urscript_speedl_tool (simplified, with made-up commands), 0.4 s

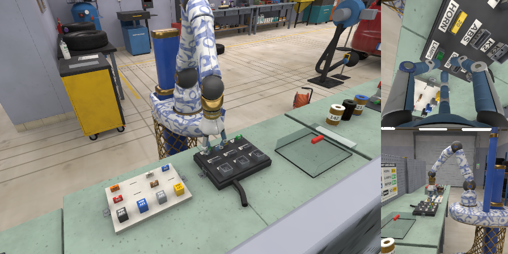R 57 515 619, 0 100 2, 46 2 -89, 26, tips 0 -18 142, 19 11 146, -20 11 147. Base. Camera 1450, -2 56 83, 100 4 0

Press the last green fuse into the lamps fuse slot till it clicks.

speedl(in_tool([0.000, -0.001, -0.003, 0.00, 0.00, 0.00]), a=5)
rq_move(198)
set_thumb([0.000, -0.012, 0.008])
set_index([0.000, 0.000, 0.000])
set_middle([0.000, 0.000, 0.000])
set_base([0.000, 0.000, 0.000])
